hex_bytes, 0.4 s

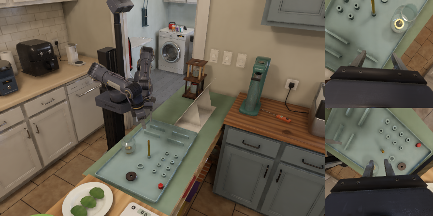R -92 721 1018, 19 98 5, 27 0 -96, 31. L -105 808 1198, 0 93 -37, -100 0 -2, 75. Base. Camera 1817, 1 51 86, 100 -2 0

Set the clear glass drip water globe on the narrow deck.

7F98007FE800800800B908028068008008008005078062C0801
